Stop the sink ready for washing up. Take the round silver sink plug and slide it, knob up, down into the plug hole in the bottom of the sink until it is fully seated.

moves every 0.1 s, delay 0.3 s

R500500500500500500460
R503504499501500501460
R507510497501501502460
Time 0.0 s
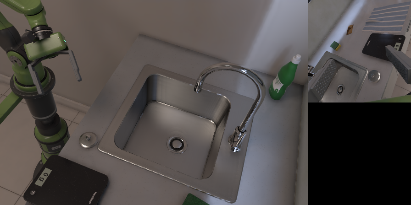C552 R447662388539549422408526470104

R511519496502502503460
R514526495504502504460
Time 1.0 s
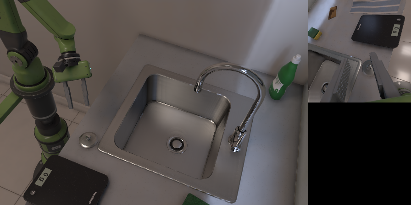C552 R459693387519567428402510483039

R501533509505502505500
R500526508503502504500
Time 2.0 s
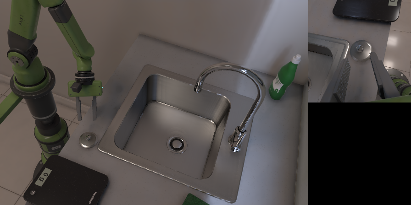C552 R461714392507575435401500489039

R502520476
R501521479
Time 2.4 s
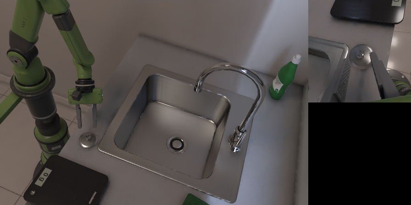C552 R461719386507576435401500489039

R501512495
R500506498
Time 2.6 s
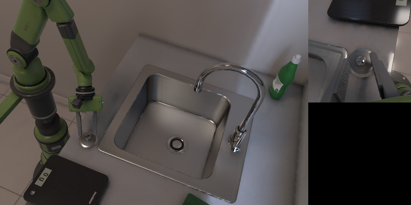C552 R462723382507576435401500489039

hold
hold
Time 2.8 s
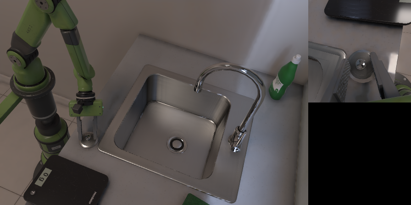C552 R462727380507576435401500489039

hold
R500500500500500500460
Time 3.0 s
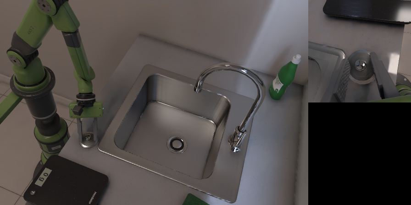C552 R462728380507575435401500489039

hold
hold
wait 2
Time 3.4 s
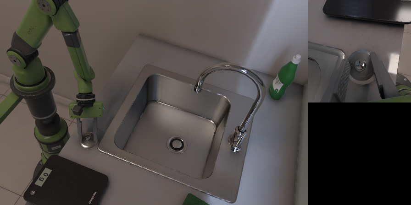C552 R462728380507575435401500489039

hold
hold
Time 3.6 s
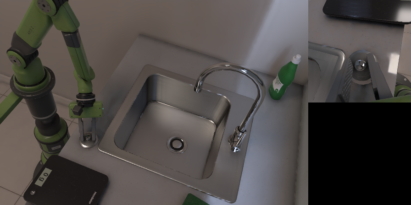C552 R462728380507575435401500489022

hold
R502496501
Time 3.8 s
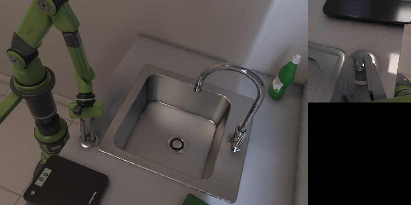C552 R462728380507575435401500489019

R506488501500499500500
R513478503500497500500
R521471504500493500500
